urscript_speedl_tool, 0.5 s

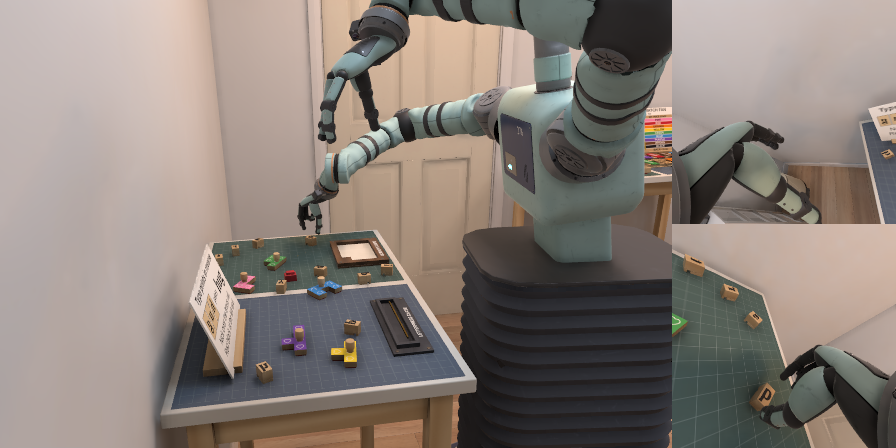R -85 449 1346, 0 100 0, -73 0 69, 25, tips 13 13 105, 13 66 105, 5 36 62. L 17 90 669, 0 100 -1, 65 1 76, 81, tips 13 10 103, 18 -89 104, 3 -90 105. Base. Camera 497, -1 31 95, 100 4 0

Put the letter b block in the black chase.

speedl(in_tool([0.001, 0.000, 0.013, 0.00, 0.00, 0.00]), a=5) # right
rq_move(198) # right
set_thumb([0.000, 0.011, 0.000]) # right
set_index([0.000, -0.011, 0.000]) # right
set_middle([0.000, 0.000, 0.000]) # right
speedl(in_tool([-0.002, 0.000, -0.001, 0.00, 0.00, 0.00]), a=5) # left
rq_move(0) # left
set_thumb([0.000, 0.000, 0.000]) # left
set_index([0.000, 0.000, 0.000]) # left
set_middle([0.000, 0.000, 0.000]) # left
set_base([0.000, 0.000, 0.000])
